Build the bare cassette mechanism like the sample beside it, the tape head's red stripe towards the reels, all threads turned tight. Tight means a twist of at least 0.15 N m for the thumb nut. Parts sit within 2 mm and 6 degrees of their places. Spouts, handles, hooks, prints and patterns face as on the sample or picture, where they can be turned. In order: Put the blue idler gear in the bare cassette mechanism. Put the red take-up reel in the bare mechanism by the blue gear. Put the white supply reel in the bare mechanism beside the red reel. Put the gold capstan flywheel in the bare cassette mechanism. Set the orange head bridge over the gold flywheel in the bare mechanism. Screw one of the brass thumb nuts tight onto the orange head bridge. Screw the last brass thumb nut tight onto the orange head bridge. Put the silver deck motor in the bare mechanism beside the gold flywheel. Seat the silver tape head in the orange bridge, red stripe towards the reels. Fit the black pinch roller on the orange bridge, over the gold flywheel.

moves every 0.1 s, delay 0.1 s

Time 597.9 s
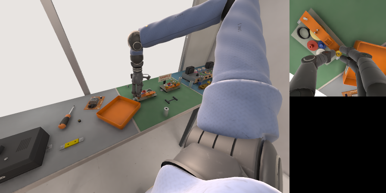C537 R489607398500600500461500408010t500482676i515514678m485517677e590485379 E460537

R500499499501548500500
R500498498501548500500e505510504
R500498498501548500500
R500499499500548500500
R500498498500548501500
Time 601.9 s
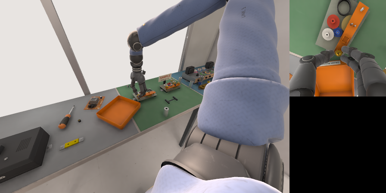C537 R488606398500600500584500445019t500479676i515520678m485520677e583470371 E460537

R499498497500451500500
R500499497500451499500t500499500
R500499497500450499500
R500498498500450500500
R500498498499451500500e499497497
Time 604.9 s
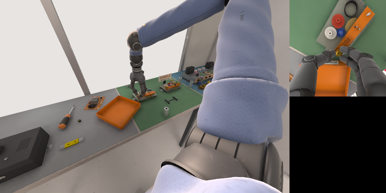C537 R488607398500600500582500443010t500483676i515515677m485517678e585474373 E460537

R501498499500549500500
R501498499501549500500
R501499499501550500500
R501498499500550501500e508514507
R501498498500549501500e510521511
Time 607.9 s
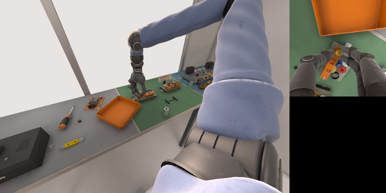C537 R489607397500600500416500555017t500479677i515519677m485519677e590482377 E460537

R501498501500452500500i500501501
R500498500500453499500
R500498499500453499500
R499499499500452500500e498498499
R499499500500451500500m500501500
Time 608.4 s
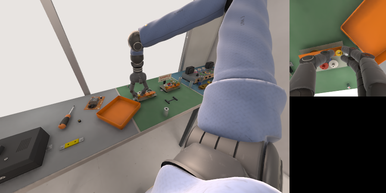C537 R489606397500600500405500470019t500478677i515520678m485520678e588478375 E460537

R500499500500451500500
R499498500500451499500
R499498499500450499500e496496498
R499498499500450500500
R499499499500451500500
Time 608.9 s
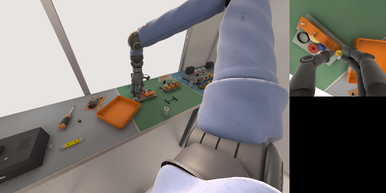C537 R489606398500600500466500406019t500478677i515520678m485521678e586474373 E460537

R498498499500451500500
R498498499500450499500
R499498498500450500500
R499499498500451500500
R499499498500451500500e496496498
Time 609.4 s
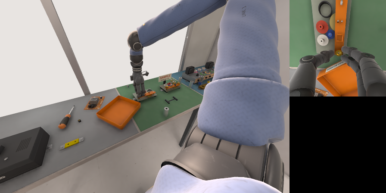C537 R489606398500600500554500416019t500478677i515520678m485521678e583470371 E460537

R499499498500451499500
R499498498500451500500
R499498497499450500500
R500498497500450500500
R499498498500451500500
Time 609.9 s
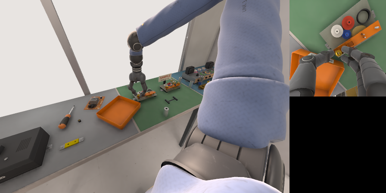C537 R488606397500600500600500491019t500478677i515520678m485521678e580465368 E460537

R500498498500451500500
R500499498500450500500e496495497
R501499497500450500500
R501499498500451499500
R500498498500451499500t500502500i500498500m500498500
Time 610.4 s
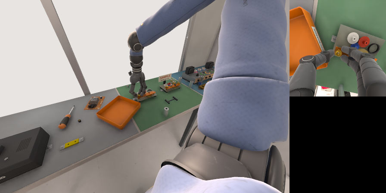C537 R488607397500600500567500574019t500478677i515520678m485521678e577461365 E460537

R500498498500454500500t500505500i500494500m500494500e508511507
R501500498499459500500e523529520
R503501499499472500500t500505500i500494500m500498500e518525517
R501500499500488500500t500501499i500499499m500499499
Rt500505498i500497499m500497499
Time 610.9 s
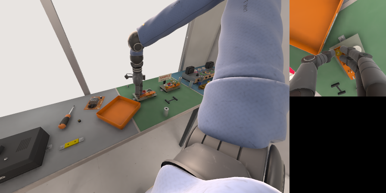C537 R488607396499600500505500600012t500481677i515515679m485516678e580465367 E460537

Rt500508497i500495498m500495498
hold
Rt500506498
R500499499500505500500t500506498
R499499499500519500500t500507497i500494497m500495498
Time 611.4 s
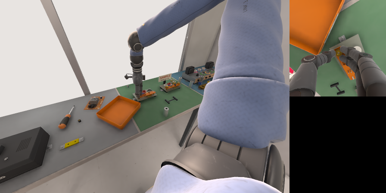C537 R489607396500600500505500600011t500482677i515515678m485516678e581465368 E460537

R499499499500533500500t500508497m500494498
R499499499501543500500i500494498
R499499500501548500500e505512509
R499499500501549500500
R499499500500550500500
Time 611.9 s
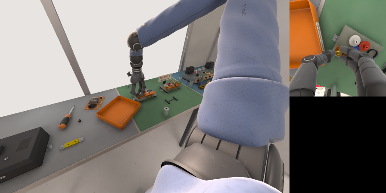C537 R488607397500600500568500573010t500483676i515515678m485515678e582468370 E460537

R499499500500550500500
R500499500501549500500
R500499500501549500500e507513507
R500499500501550500500
R500499500501550501500
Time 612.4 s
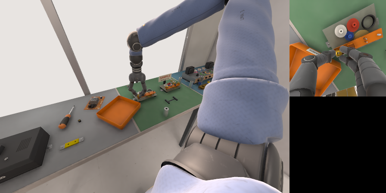C537 R488607397500600500600500490010t500483676i515515678m485515678e584473373 E460537

R500499500501549500500
R501499500500549500500
R501499500500550500500e506512507
R501499500501550500500
R501499500501549500500
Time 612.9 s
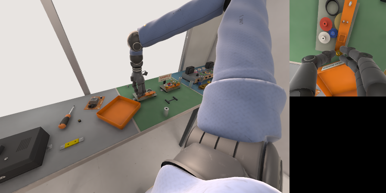C537 R488607398500600500552500415010t500483676i515515678m485516678e587477375 E460537

R501499499501549500500e509518509
R501499499500550500500
R502499499500550501500e508516507
R501499498501550500500
R501499498501549500500
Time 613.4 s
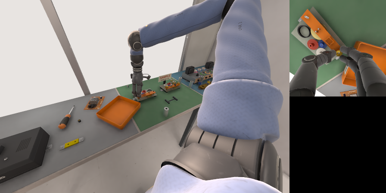C537 R489607398500600500464500407009t500484676i515515678m485516678e590484378 E460537

R501499498500548500500e504510504
R501499498500548500500
R500499498500548500500
R500499498501548500500
R500499498501547500500e505510505
